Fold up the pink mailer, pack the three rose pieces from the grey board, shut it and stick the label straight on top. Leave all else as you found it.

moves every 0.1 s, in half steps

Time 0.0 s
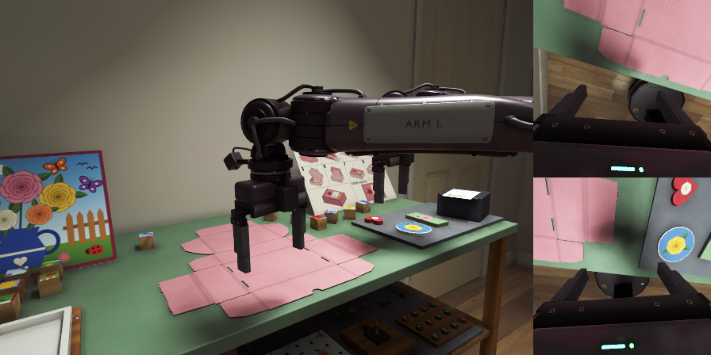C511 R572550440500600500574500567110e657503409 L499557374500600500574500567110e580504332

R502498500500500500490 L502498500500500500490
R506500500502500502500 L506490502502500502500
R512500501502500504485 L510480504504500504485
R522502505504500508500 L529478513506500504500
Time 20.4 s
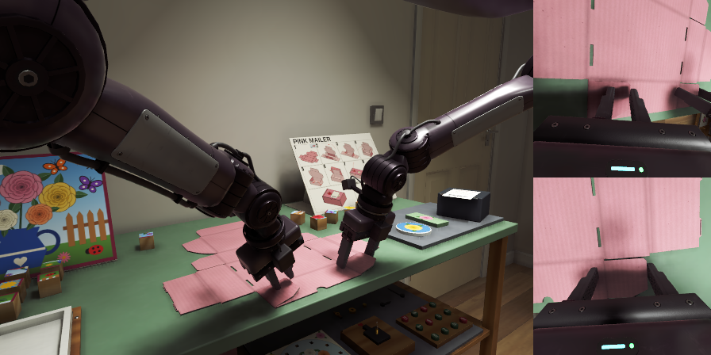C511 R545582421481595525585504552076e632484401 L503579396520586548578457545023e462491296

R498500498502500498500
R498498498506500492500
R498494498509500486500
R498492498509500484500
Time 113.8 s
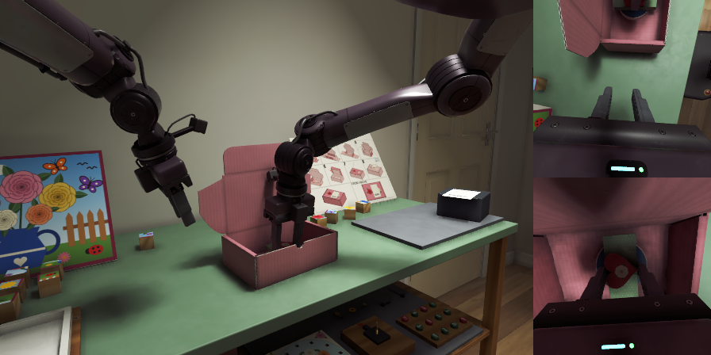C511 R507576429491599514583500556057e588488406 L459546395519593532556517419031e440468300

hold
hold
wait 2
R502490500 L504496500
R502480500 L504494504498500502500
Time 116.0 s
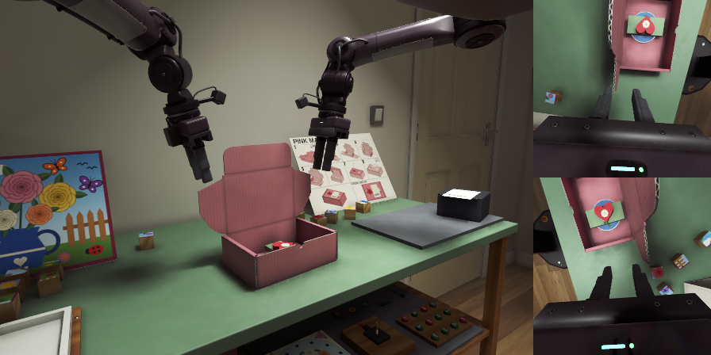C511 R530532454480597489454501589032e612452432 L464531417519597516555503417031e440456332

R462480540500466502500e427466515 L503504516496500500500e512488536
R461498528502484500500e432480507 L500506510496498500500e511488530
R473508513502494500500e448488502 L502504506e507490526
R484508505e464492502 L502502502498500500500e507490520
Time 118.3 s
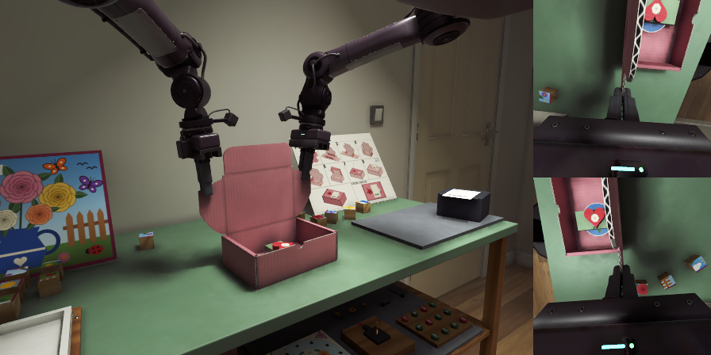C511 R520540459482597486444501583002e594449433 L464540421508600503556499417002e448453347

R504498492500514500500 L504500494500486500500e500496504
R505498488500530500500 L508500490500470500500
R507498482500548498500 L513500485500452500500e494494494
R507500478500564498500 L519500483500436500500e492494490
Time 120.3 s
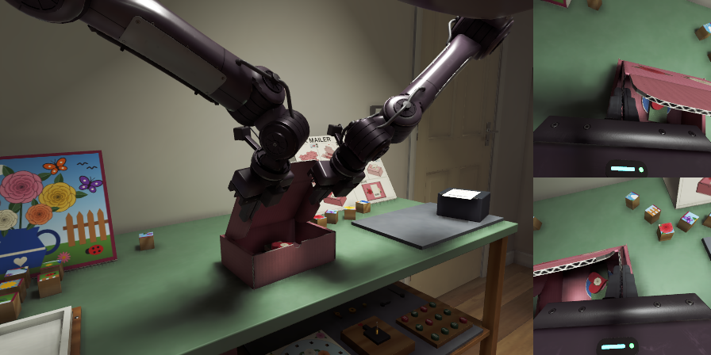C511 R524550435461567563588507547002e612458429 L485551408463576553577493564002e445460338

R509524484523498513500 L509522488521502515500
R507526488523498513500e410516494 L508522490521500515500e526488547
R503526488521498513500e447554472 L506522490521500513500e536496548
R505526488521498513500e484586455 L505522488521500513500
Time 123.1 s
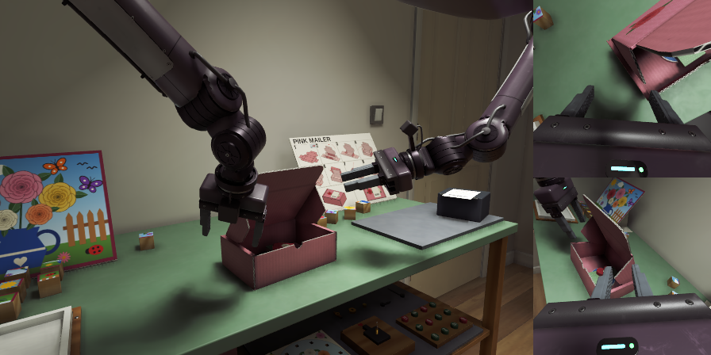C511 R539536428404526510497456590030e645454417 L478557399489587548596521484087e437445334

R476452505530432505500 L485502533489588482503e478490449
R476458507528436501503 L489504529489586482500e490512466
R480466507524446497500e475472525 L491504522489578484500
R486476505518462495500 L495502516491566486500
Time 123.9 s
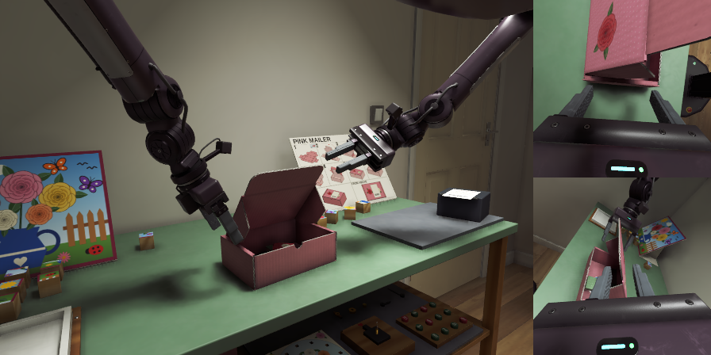C511 R534526430410530467456439565033e640443424 L476558406537589526556502417090e437442334

R500498496
hold
hold
hold
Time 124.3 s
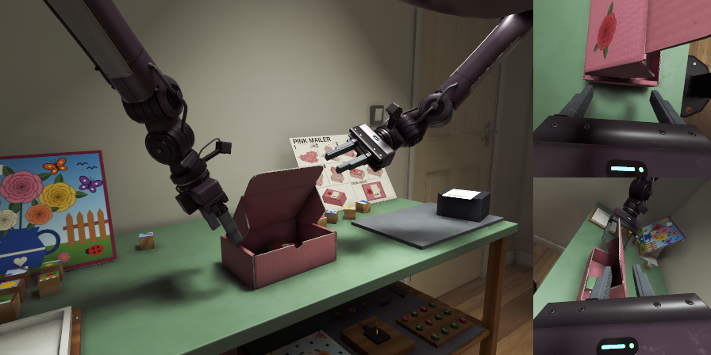C511 R534526430410530467456439566033e640443424 L475558406537589526556502417090e437442334

hold
hold
L500498496
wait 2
R498498496 L498500498
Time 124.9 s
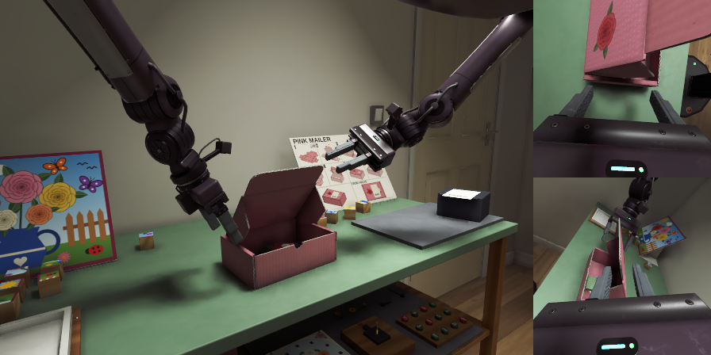C511 R534526430410530468456439566033e640443424 L475558406537589526556502417090e437442334

hold
hold
hold
R492502492504500504495 L508508504
R479508487508500506493 L514518509
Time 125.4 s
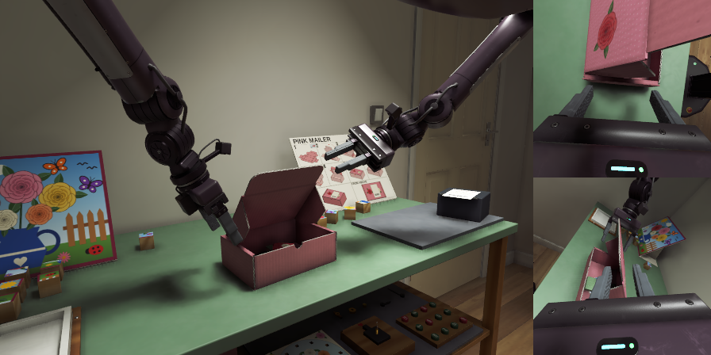C511 R533526429410529468457437565033e639444424 L476559407537589526556502417090e437443335

R465514484508500506500 L512524509
R457516480506500504500 L508522508
R461512480 L504520502
R473508485502500500474 L502516500
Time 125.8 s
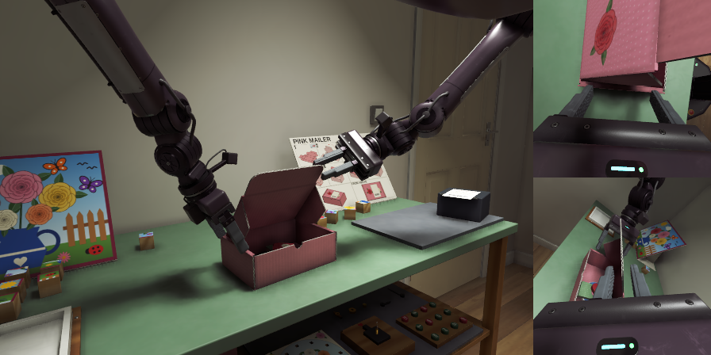C511 R524530426409528469458433562026e634449426 L478564409537589526556501417090e440447338

R488504491 L502514498
L502510498
R504500496506500506500 L500510498
R504504494517500511500 L500514498500502502500
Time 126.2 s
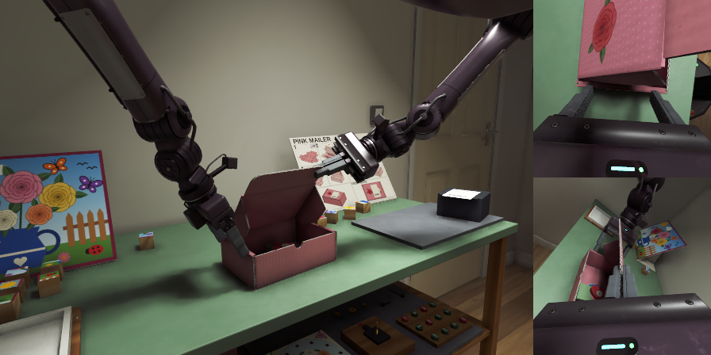C511 R523531425409527470459431560002e633450426 L478566409538589526556501417090e441449339

R506508492529500521500 L500516498
R506514490541500528500
R506520490556500537500e480548491
R504524492568500547500
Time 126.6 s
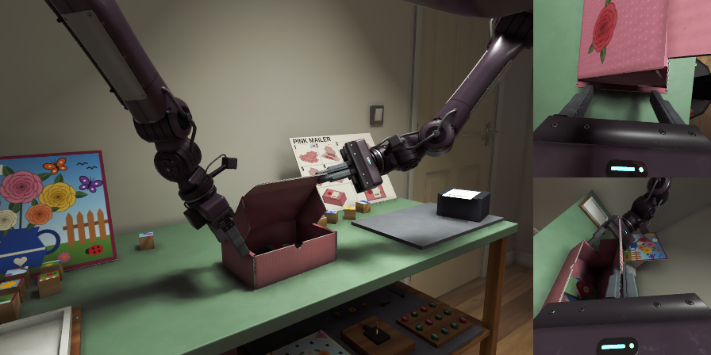C511 R525534423404516477476410536002e631457424 L478566409538589525555500416090e441449339

R500528496574500549500
R498528498572500549500
R494526502568500545500
R492524502562500541500
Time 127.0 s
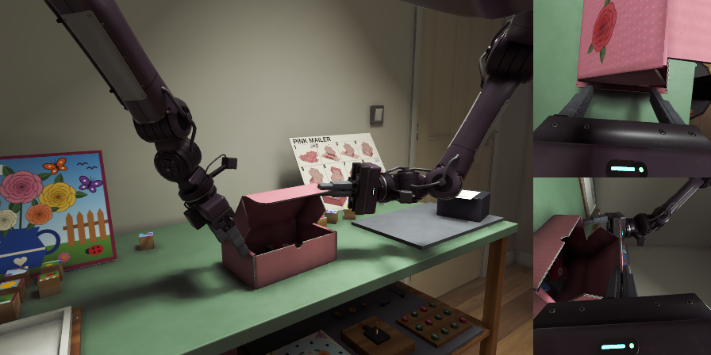C511 R525540423403493479511402484002e622476415 L478566409539589526555500416090e441449339

R492520504552500536500e440594421
R492516504541500528510
R496508502523502515504
R498500498500504502513
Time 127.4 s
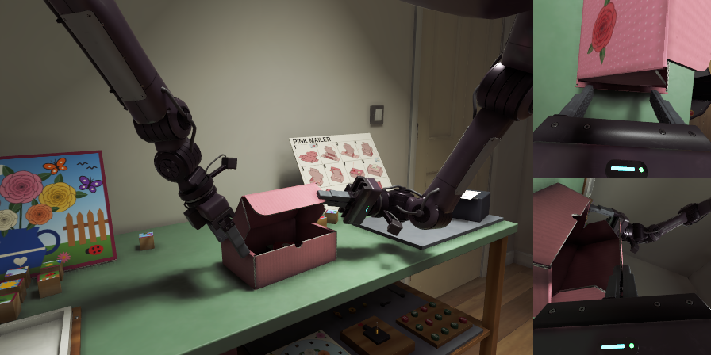C511 R524544424406481473530415456002e611491402 L478566409539589526555500416090e441449339

R498488498479502489500e534466536
R500480496461502476521e557434565
R502478494450502466500
R504478494446500462521
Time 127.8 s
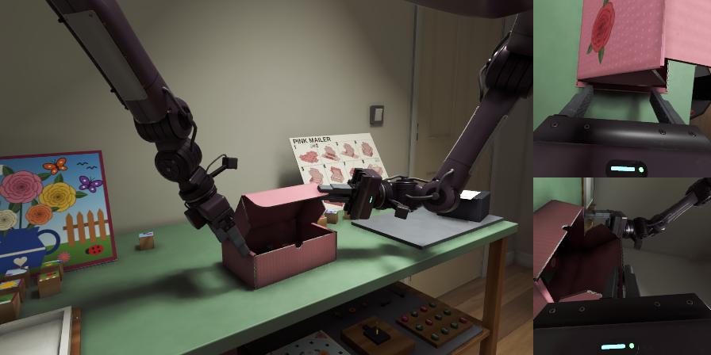C511 R525540423403490479514403479014e622478413 L479566409538589526555500416090e441449339

R522478497448498466500
R540480504457498470503
R536480508471506473500
R520480509483518475508
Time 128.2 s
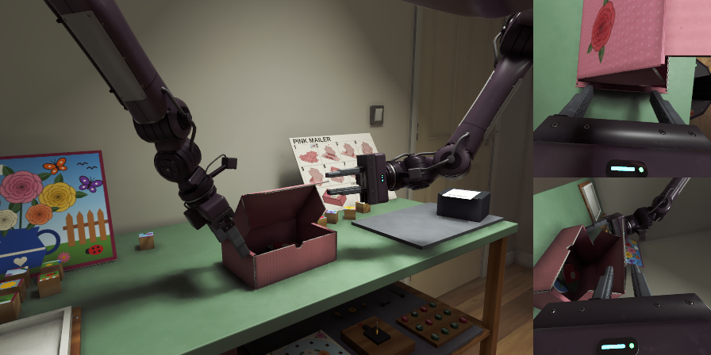C511 R531536424402507481491401511027e633462420 L478566409539589526555500416090e441449339

R510472510489528468500
R507458514488534461507
R487448513488540455500
R464444510486544449508
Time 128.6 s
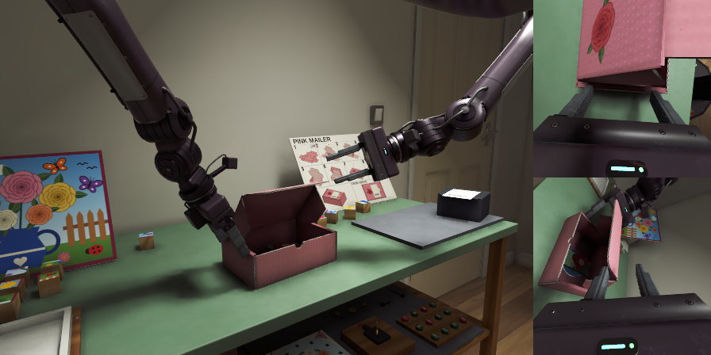C511 R531528426406534504468409526042e646446419 L479566409538589526555500416090e441449339

R444460501486546447500
R435484487486546447507e428494549
R439500479488540453500
R449506478492534462500
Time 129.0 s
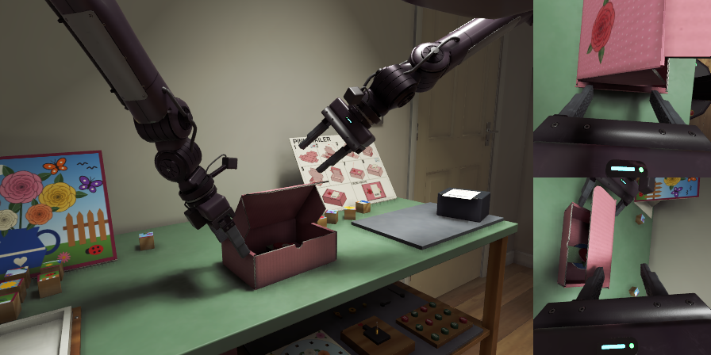C511 R519523425431568526449430550057e635443427 L478566409539589526555500416090e441449339

R457510478493530468500e370506546
R461512478493528468503e352506537
R461514480490528466500e333502522
R461514478490530466500e328508500
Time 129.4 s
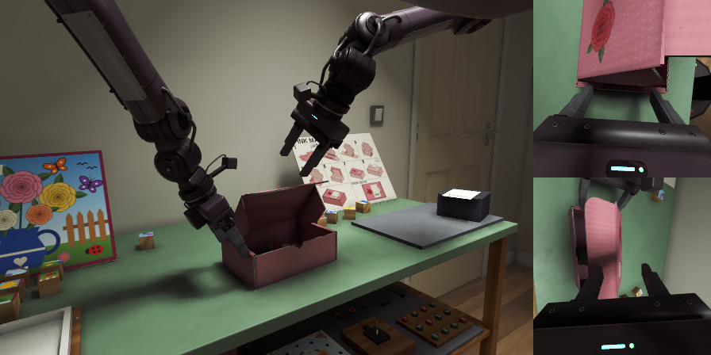C511 R510525420456583533447445565060e604444434 L478566409539589526555500416090e441449339

R467510481493528470500e357512485
R477508483493522476500e393502481
R490506490495512486500e437490487
Re474494493
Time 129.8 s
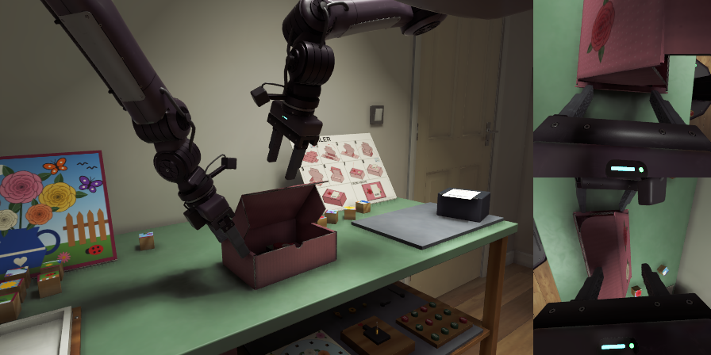C511 R504527417475590535450457575060e581444432 L478566409539588526555500416090e441449339

hold
R504500500500500498500
hold
hold
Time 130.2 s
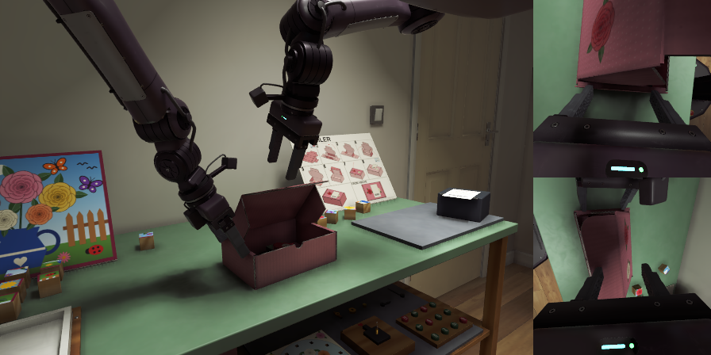C511 R504527417477591535449458575060e580444431 L478566409539589526555500416090e441449339

hold
hold
hold
R504502502
hold
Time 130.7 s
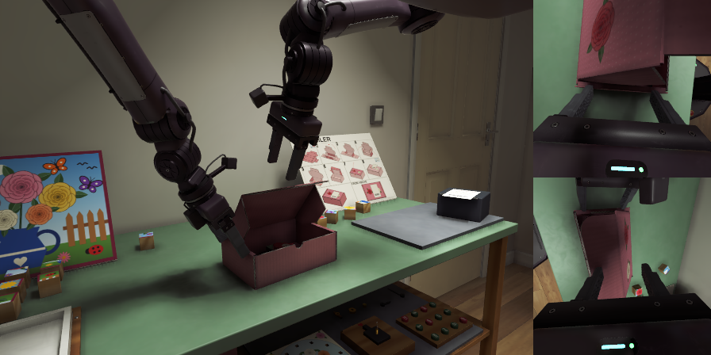C511 R504527417477591535449458575060e580444431 L478566409539589526555500416090e441449339

hold
R502506500
R504514500
R506522498
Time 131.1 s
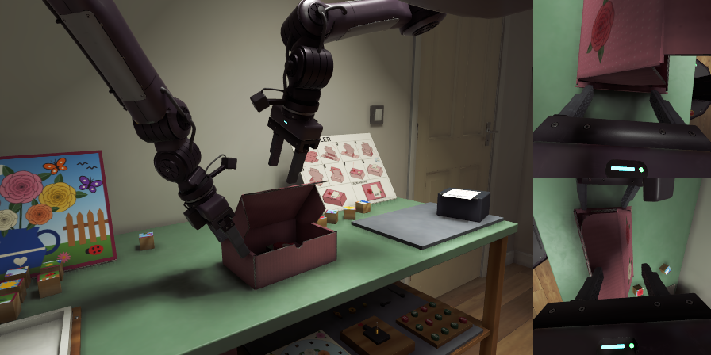C511 R505529417477591535449458575060e580445431 L478566409539589526555500416090e441449339

R506530494
R509538488
R513546483
R513554483
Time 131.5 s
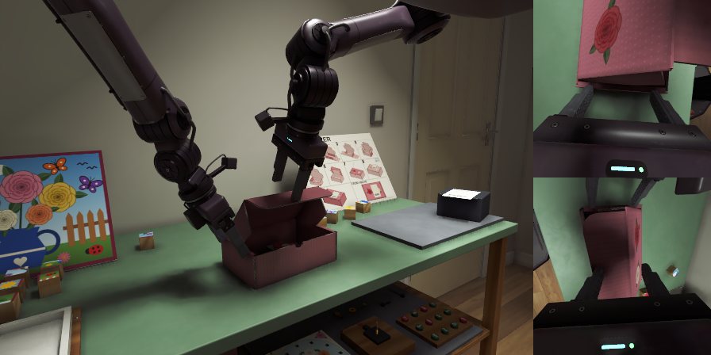C511 R507538414477591535449458575060e581449430 L478566409539589526555500416090e441449339

R508556492500500502500
R502552498
R498544506
R493536512
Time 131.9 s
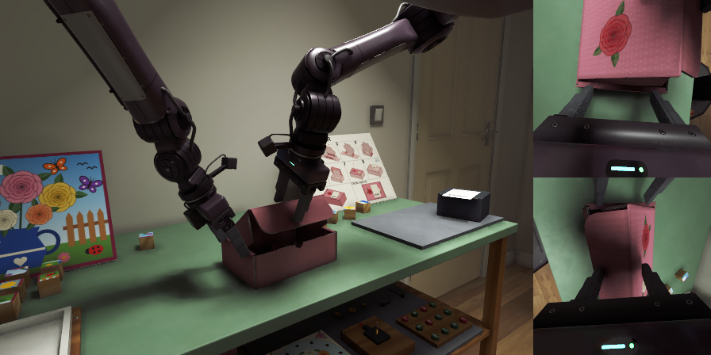C511 R507549414476591535450458575060e582455429 L478566409539589526555500416090e441449339

R491530516e488504495
R489526519
R489524521
R493530512
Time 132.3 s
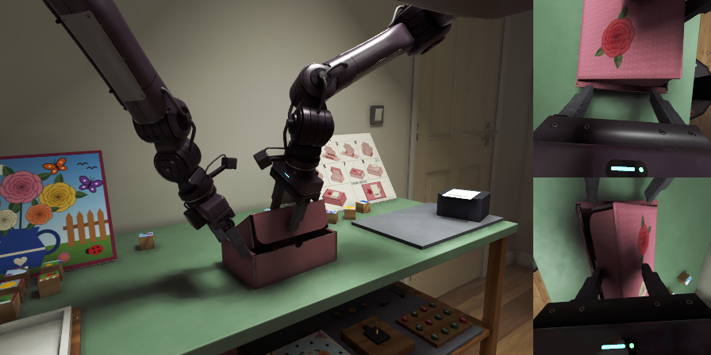C511 R505555417476591535449458575060e580456428 L478566409539589526555500416090e441449339

R498534504
R504528498
R508518492
R515510479
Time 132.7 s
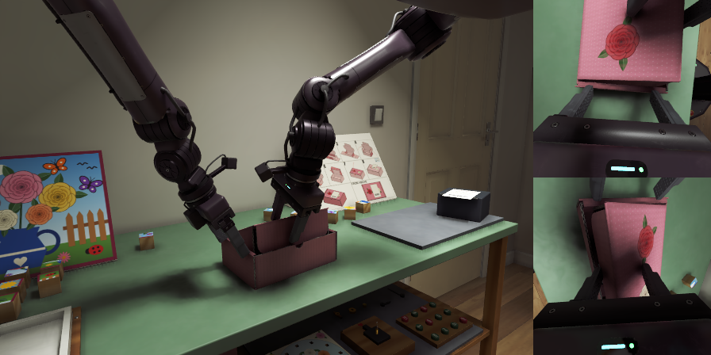C511 R505560416476590536450457575062e579458427 L478566409539589526555500416090e441449339

R523508469500500500497
R521516473
R513526481498500498500
R507530488e488508491
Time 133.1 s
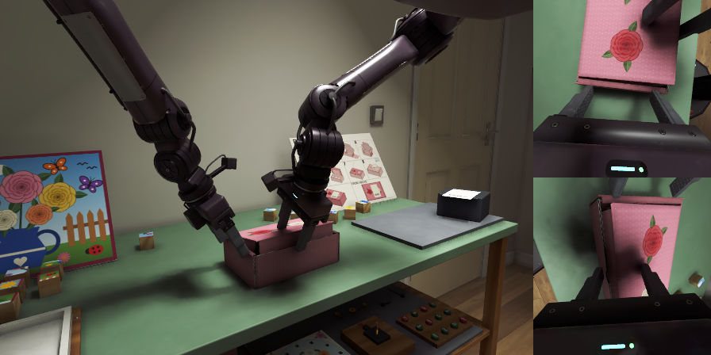C511 R508564412476590536450457575059e580461426 L478566409539589525555500416090e441449339

R504530492
R504526494
R502518496
hold
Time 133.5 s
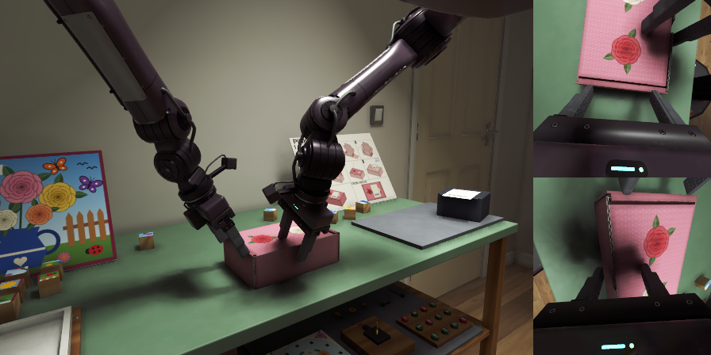C511 R508569412476590536450457575059e578462424 L478566409539589525555500416090e441449339

hold
hold
R502488500 L494502492
R502472500 L492486490
R502446502 L490458490
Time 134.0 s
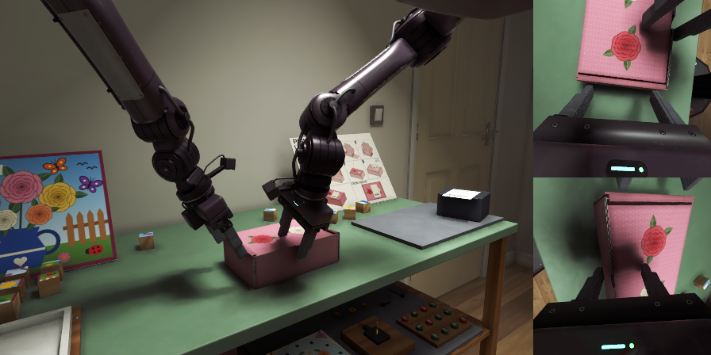C511 R508566412476591535450458575059e579462425 L477565408538589525555500416090e440448338

R508426500500502500500 L490438490
R524416509502508500500e521470519 L492444490e485462485
R545420520506514500500e527470521 L496460494e492474492
R566444535506520500500e543480518 L500480498e498488498
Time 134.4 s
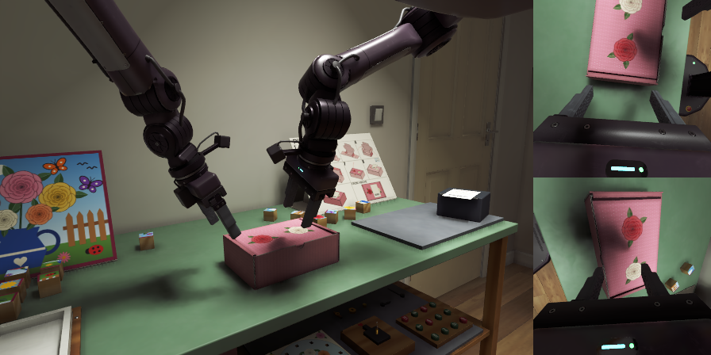C511 R513549414478590538454456577059e585456429 L475554406536589526555502417090e436440333

R584470544506526500503e555488515 Le504498504
R594488550508530498500e556494509
R596496550510530498500e556496505
R594498546510532498500e552498504
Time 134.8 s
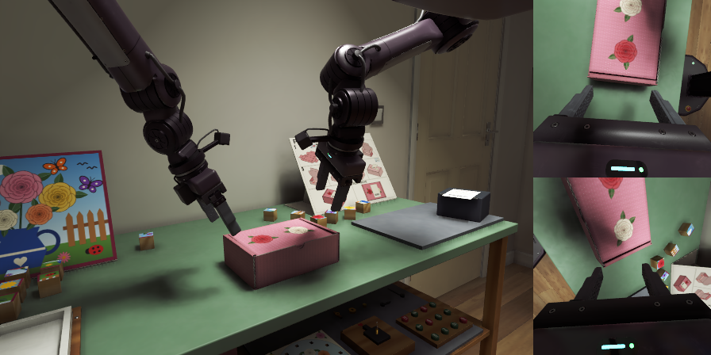C511 R533545425488588546471452583062e598454432 L475553407537589526555502417090e436440333

R594496544510536500500e550498502
R592496546510538500500e546498500
R592498548510538498500e532488503
R592498548510538498500e514470505
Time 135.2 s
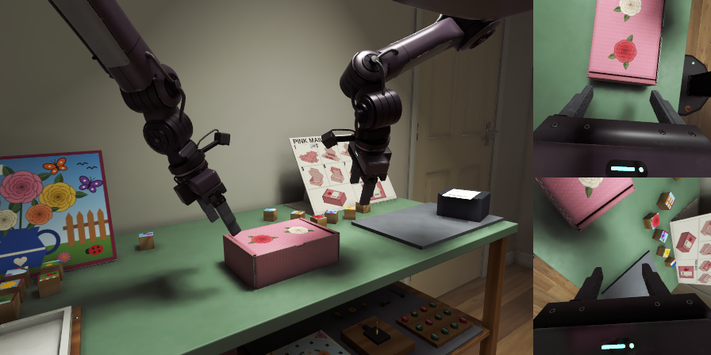C511 R553544435502584554494446584062e608452432 L475554406537589526555502417090e436440333

R592498548512540497500e505460512
R594496546512540497500e506462510
R592496546512538497500e516472505
R592496546510538498500e528482499
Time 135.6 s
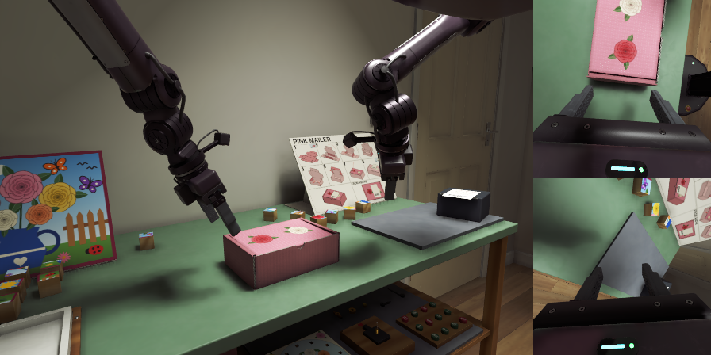C511 R573544446520579558518439577062e612444434 L475554407537589526555502417090e436440333

R594496546510538500500e542488494
R594496546510536500500e546490492
R594496546510534498503
R592496546508530498500
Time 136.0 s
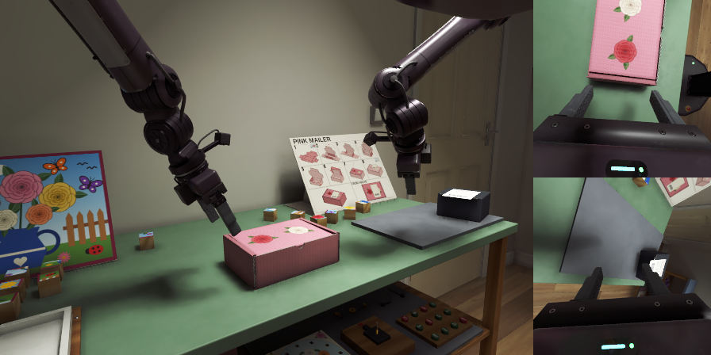C511 R594543456537575555537434565062e622442432 L475554407537589526555502417090e436440333

R592496546508528500500
R592496546508526500500 L500498498
R590498544506522500500e541484484
R590500546504516500500e549490476
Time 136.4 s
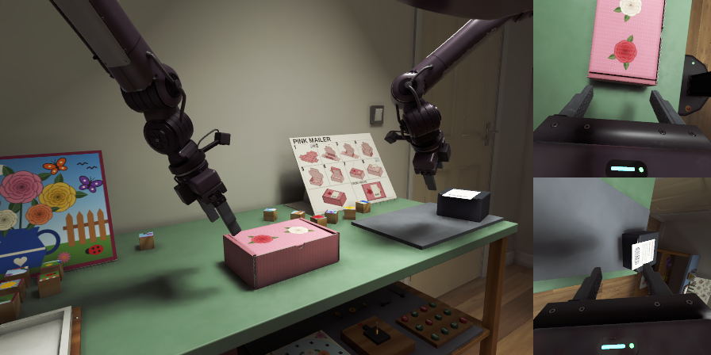C511 R615543467548572551549430553065e634439428 L475553407537589526555502417090e436440333

R588506546504510500500e553496472
R578520540e539502476
R560530533e523510483
R537530522e506516492
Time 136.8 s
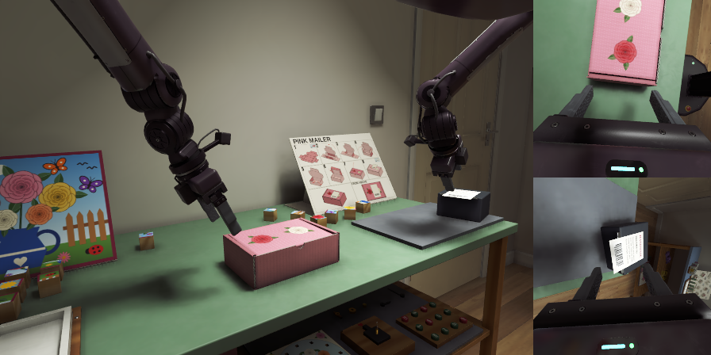C511 R632548477550571549551429549065e643439422 L475553407536589526555502417090e436440333

R517524511
R502512504
hold
R500500496
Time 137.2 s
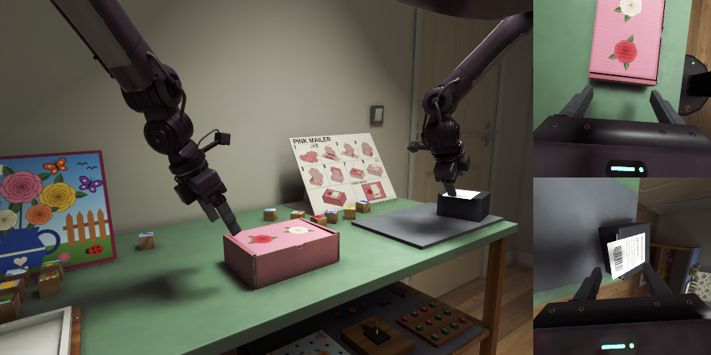C511 R634551479550571550551429550065e643440422 L475554407537589526555502417090e436440333

hold
R502500498500500500497
R506506504
R512516509
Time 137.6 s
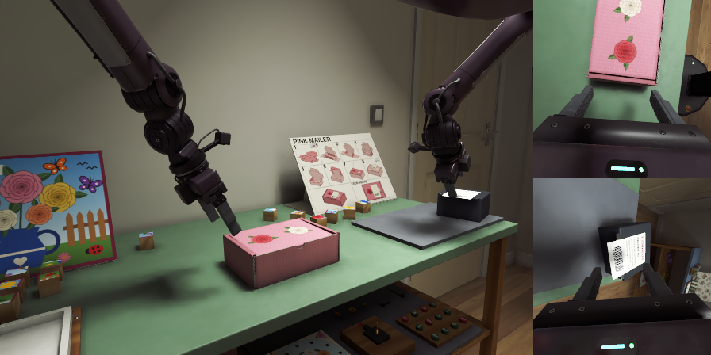C511 R635552479550571550551430550065e643441422 L475553407536589526555502417090e436440333

R519524515
R521526517
R517522513
R512514509500500500471
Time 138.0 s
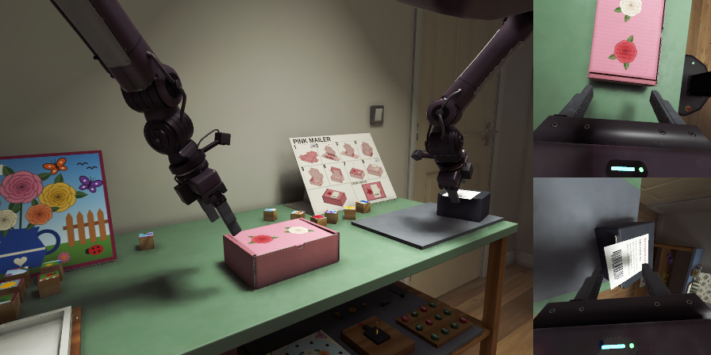C511 R639558483550571549551430550062e641444423 L475553407536589526555502417090e436440333

R506506504
hold
R504494502
R504496502502500500493
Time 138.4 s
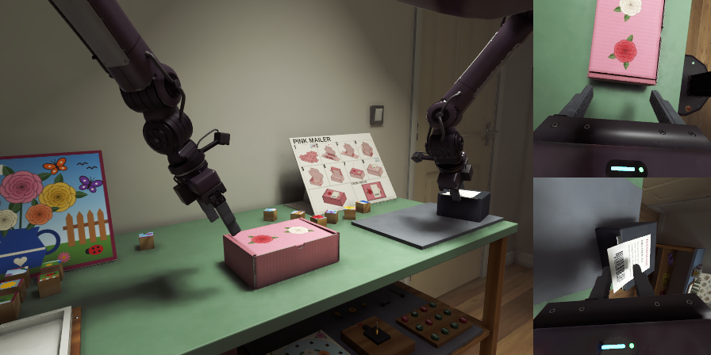C511 R639559483550571549551430550033e640444423 L475553406537589526555502417090e436440333

hold
R504496502
R504494502
R502494500502500498473
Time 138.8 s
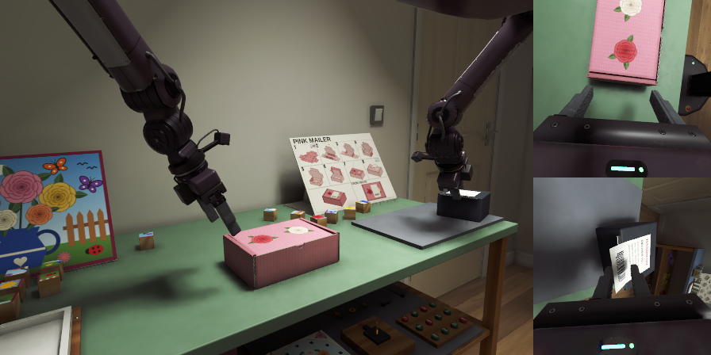C511 R639559483550571549551430550027e640444423 L475553407537589526555502417090e436440333

hold
hold
hold
R502508500
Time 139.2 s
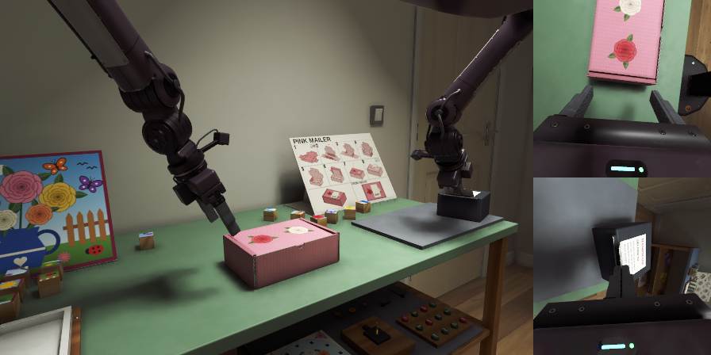C511 R639557483552569550550428549000e640444423 L475553406537589526555502417090e436440334

R502496500
R502478500
R502442500
R502412498500498500500
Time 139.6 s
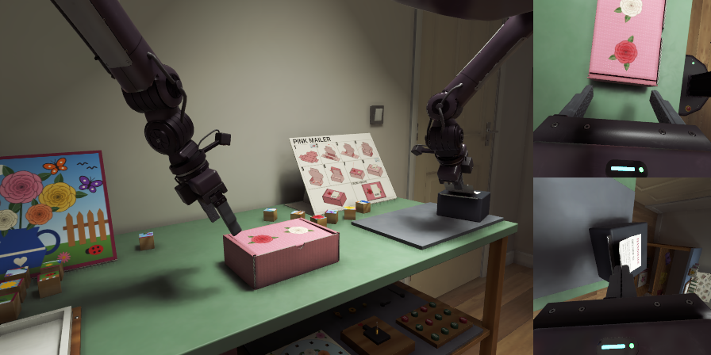C511 R639551484551571549550429550000e644440421 L475554407537589526555502416090e436440334

R500398494502488500500
R490396492504480498500
R459420478506472498500
R426448463508466498500
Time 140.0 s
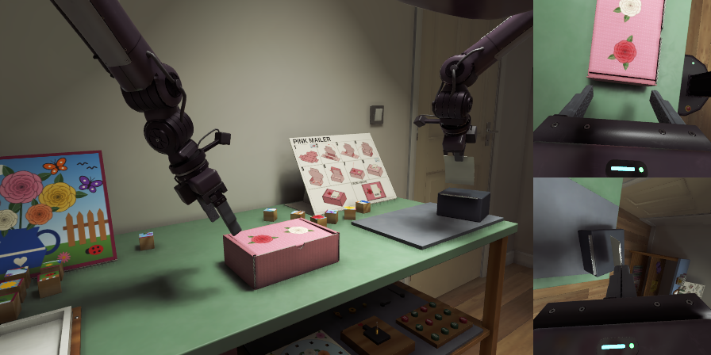C511 R635531481544569558542428555000e658433410 L475553406536589526555502417090e436440333

R410476454508462496500
R404496450508460496500
R412504454508462496500
R424502457508464498500
